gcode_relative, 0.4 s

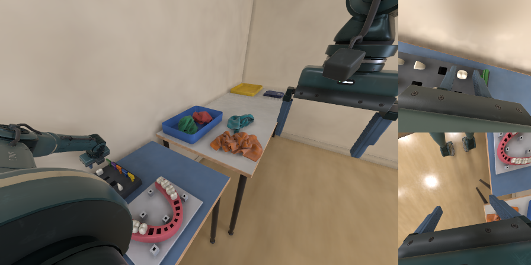R 417 6 493, 0 0 -100, 0 100 0, 110. L 251 814 116, -4 56 -83, 100 6 0, 39. Base. Camera 103 52 645, 70 49 -52, 58 -82 0

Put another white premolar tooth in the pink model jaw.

T2 G91 G1 X-0.8 Y-0.5 Z-26.5 A-0.4 B-0.3 C-0.5 S42.9
